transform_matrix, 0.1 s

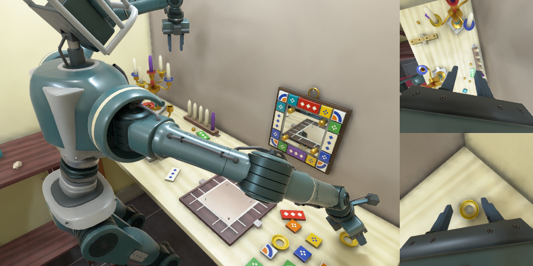R 507 -645 46, 52 -29 -81, -49 -87 0, 67. L 522 237 419, 10 19 -98, 89 -45 1, 39. Base. Camera -180 -712 707, 57 63 -53, 75 -66 1
right matrix: 0.701 -0.493 0.515 0.507 -0.397 -0.870 -0.292 -0.645 0.592 0.000 -0.806 0.046; gripper: 0.067
left matrix: 0.441 0.892 0.104 0.522 0.870 -0.453 0.194 0.237 0.220 0.005 -0.976 0.419; gripper: 0.039
base: 0.000 0.000 0.000

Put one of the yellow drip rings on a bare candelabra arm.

right matrix: 0.702 -0.492 0.515 0.509 -0.397 -0.871 -0.291 -0.644 0.592 0.000 -0.806 0.045
left matrix: 0.441 0.892 0.104 0.522 0.870 -0.453 0.193 0.236 0.220 0.005 -0.976 0.419
